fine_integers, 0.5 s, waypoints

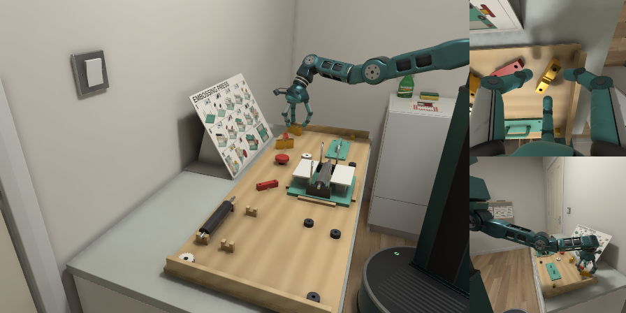R 256 -579 68, 0 0 -100, -100 6 0, 57, tips 0 -37 153, 32 18 152, -32 18 152. Base. Camera 1260 351 528, -54 -73 -42, -80 60 -1
25575,-57862,6776,21500,-22877,-11,5694,0,-3687,15261,3188,1840,15205,-3173,1832,15239,0,0,0

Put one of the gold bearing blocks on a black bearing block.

25635,-57901,4732,21425,-22936,3,5714,0,-3679,15233,3230,1845,15213,-3154,1859,15204,1,0,-5
